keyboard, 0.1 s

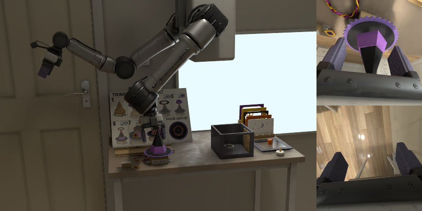R -540 218 1663, -50 87 -6, -12 0 99, 94. L -38 523 1571, 11 96 -24, 95 -4 30, 82. Base. Camera 628, -1 23 97, 100 3 0

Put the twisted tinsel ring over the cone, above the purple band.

L> a6 f2 w1 k2 q4 l1
